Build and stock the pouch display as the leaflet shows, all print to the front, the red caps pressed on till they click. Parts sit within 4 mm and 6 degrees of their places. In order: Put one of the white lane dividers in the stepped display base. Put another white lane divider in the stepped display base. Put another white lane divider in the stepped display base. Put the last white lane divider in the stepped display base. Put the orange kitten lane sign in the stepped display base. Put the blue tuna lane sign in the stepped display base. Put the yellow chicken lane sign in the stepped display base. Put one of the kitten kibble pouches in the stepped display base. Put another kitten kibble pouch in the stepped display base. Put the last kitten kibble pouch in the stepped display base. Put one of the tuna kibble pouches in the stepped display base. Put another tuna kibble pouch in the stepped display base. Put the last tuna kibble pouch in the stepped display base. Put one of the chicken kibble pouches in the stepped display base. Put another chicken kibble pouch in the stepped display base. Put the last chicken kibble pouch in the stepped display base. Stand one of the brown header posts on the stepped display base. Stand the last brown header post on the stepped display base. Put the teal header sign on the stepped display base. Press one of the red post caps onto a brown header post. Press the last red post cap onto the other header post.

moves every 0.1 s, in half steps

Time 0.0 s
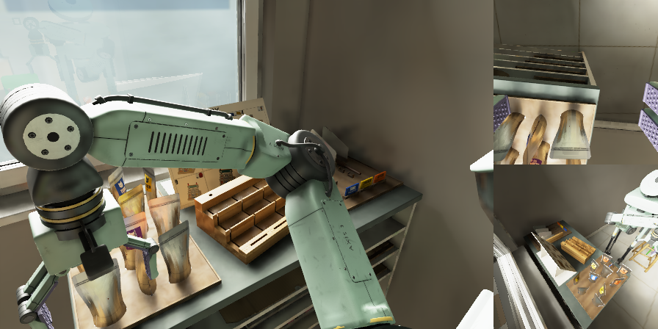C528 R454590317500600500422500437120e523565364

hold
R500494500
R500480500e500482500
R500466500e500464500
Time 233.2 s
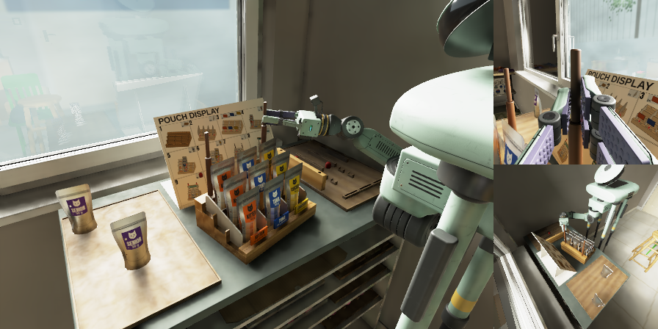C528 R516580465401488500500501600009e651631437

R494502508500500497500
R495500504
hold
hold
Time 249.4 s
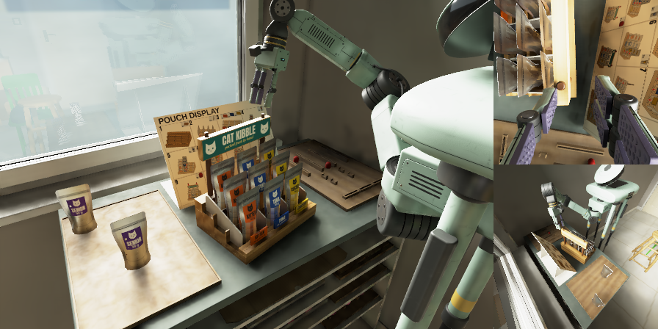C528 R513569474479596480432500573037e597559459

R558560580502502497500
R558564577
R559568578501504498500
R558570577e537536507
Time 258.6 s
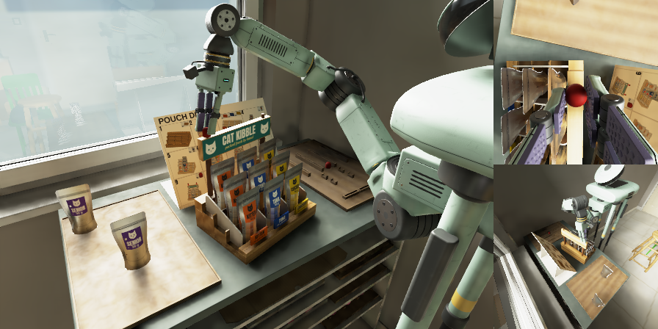C528 R476572430483597483429500571020e565556455

hold
R500500500
hold
hold
R500500500500500500518
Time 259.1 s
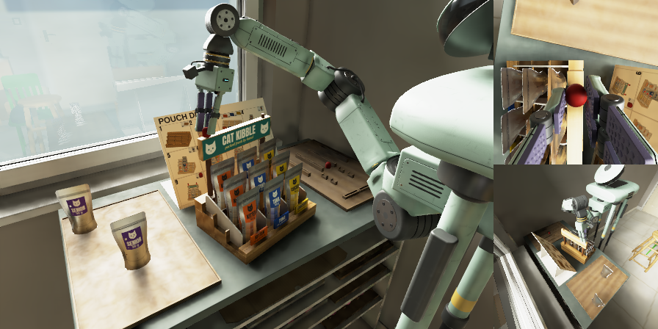C528 R476572430483597483429500571020e564556455

hold
hold
hold
hold
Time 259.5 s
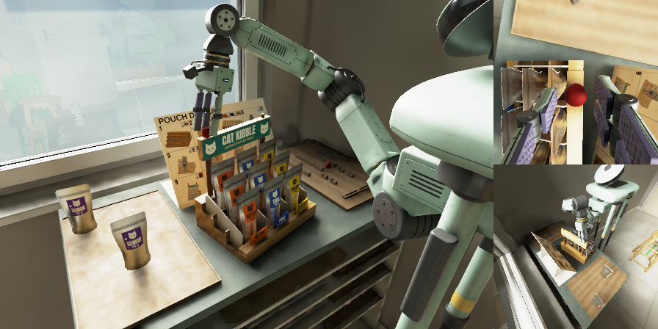C528 R476572430483597483429500571038e564556455

hold
R500494500
R500484500e499486492
R508462506503494502500e504480488
R520440517507486510500e518476489
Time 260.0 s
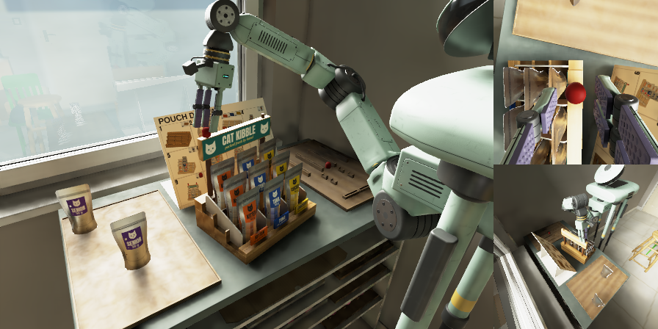C528 R476569430483597483428499570038e565554454

R541436535514474515500
R566454553522460514500
R580480563527448510500
R584500568529444504500
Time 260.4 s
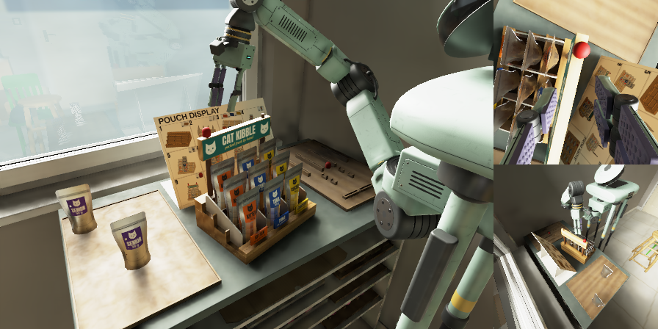C528 R488559440476597491414483548038e574553456

R587512571533444499500e565526523
R584518568534446498500e567526519
R583522566534446495500e579518511
R582524564534448490500e584512504
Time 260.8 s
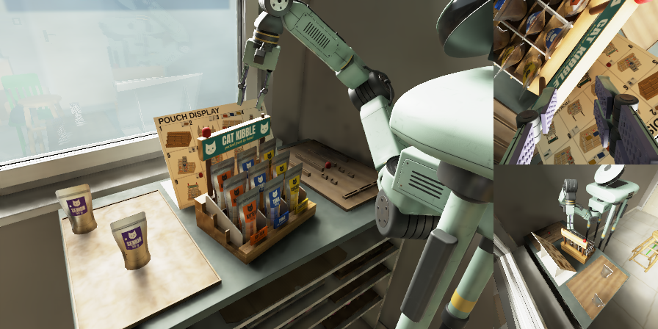C528 R505562454477597505403477506038e589559460

R582528564528448486500e581504494
R582530564516446477500e569500491
R584532564510444473500e561500488
R586534565510442475500e563506489
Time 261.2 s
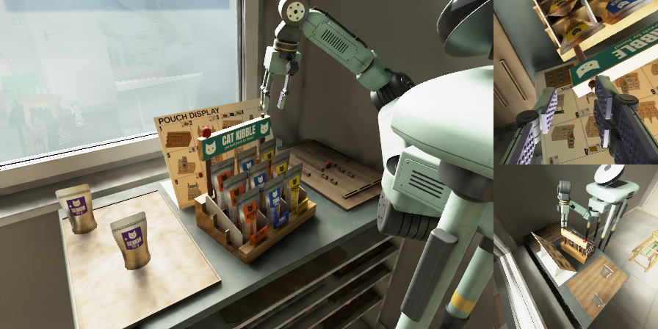C528 R522568467486598512406491467038e604560459

R588536566508440479500e568514488
R588534566500438483500e562512486
R587536568495436484500e558514485
R588538566493436490500e557520487
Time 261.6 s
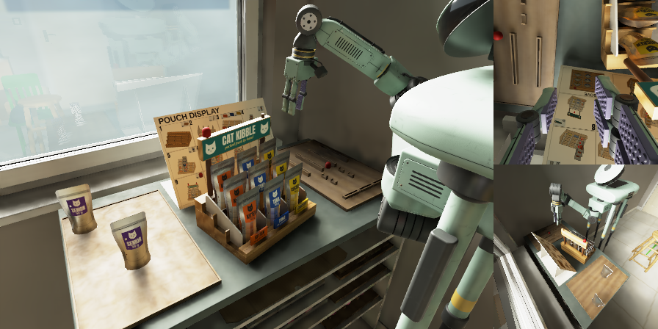C528 R540576481494599509429502430038e618563456

R583540563494438495500e557518482
R583544566496438499500e562510473
R582550564498436503500e562516473
R581554562500436507500e559520474
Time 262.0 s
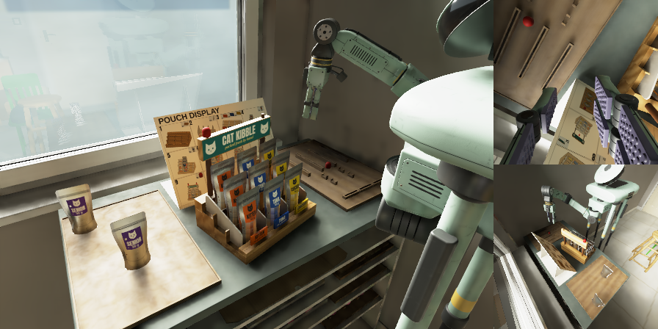C528 R557585495492600502466500406038e630566452

R576560558501436508500e553536482
R575566557503436510500e545536486
R566572553500438510500e537532487
R562582548500438510500e529532491
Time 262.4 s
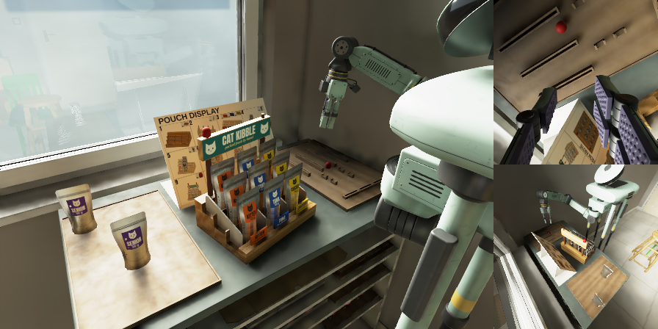C528 R572598506485599497509499400038e639573449

R552592540500436510500e522538496
R539602531499436509500e516544502
R526604519497442508500e509550509
R513606509498452506500e506558512
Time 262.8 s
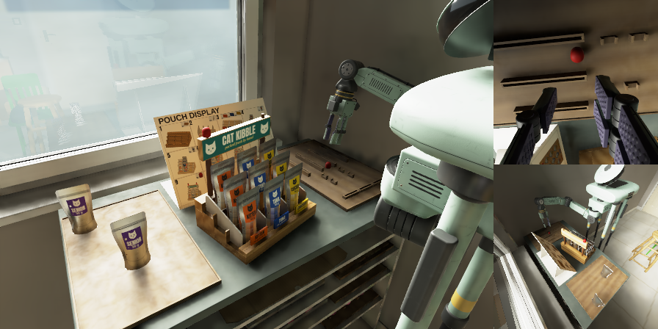C528 R580618513482598488551499414038e642582450

R505588504499468504500e507554508
R501562498e508538503
R501534498500496500500e506520499
R500514500e501504498
